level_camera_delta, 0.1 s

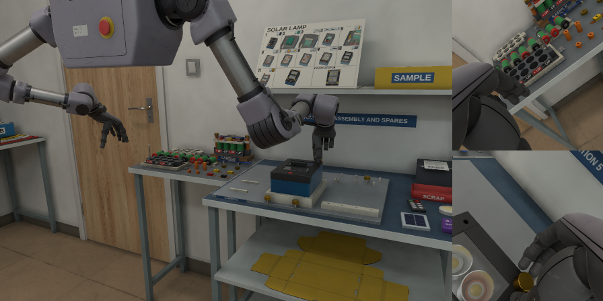R 321 324 1187, 1 100 0, 20 0 98, 27, tips 15 26 124, 22 68 125, 5 67 125, -11 40 65, -27 38 59. L -456 273 1332, 0 100 0, -48 0 -88, 96, tips 15 12 123, 26 -105 124, 5 -106 125, -16 -106 122, -40 -102 103. Base. Camera 451, -1 23 97, 100 3 0

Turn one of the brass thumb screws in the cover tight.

R501499500500446501492t500505500i500495500m500496500r500500499l500500499 L500500500500500500500t500500500 B500500500
